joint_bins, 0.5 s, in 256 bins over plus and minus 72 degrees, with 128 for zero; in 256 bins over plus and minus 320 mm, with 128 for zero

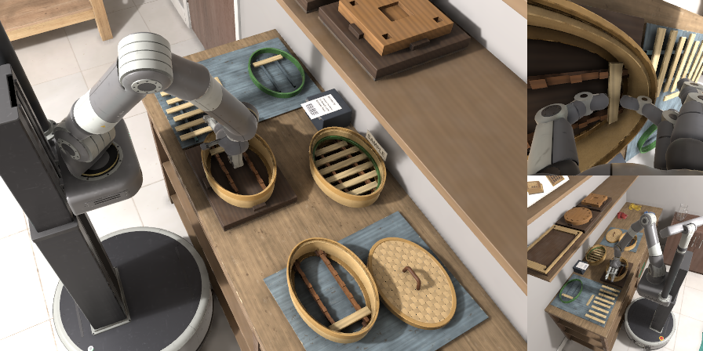R joints 51 34 41 130 3 38 -127, 443 38 878, -2 49 -87, -4 87 49, 17, tips 0 -22 158, 30 108 169, 0 18 160, -30 108 169. Torso joints 752. Base. Camera 148 -1014 2134, 23 57 -79, 93 -37 0

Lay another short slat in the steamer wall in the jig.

128 128 128 128 128 128 128 39 128 128 128 128 134 124 128 129 128 128 134 124 128 128 128 128
